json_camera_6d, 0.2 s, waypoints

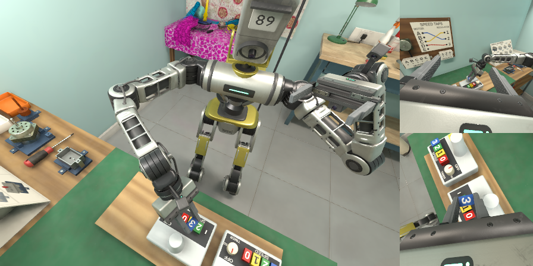R -24 251 505, 39 85 36, -67 53 -52, 31. L 256 -56 385, -83 43 -37, -55 -47 69, 110. Base. Camera 678, 8 -66 -75
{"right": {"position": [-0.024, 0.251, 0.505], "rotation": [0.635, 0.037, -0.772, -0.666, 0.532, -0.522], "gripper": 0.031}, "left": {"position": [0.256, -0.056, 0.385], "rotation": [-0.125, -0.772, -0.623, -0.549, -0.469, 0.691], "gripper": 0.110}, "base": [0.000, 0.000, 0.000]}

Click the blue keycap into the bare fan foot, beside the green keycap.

{"right": {"position": [0.010, 0.270, 0.519], "rotation": [0.738, -0.063, -0.672, -0.494, 0.628, -0.601], "gripper": 0.021}, "left": {"position": [0.257, -0.056, 0.385], "rotation": [-0.125, -0.772, -0.624, -0.549, -0.470, 0.691], "gripper": 0.110}, "base": [0.000, 0.000, 0.000]}
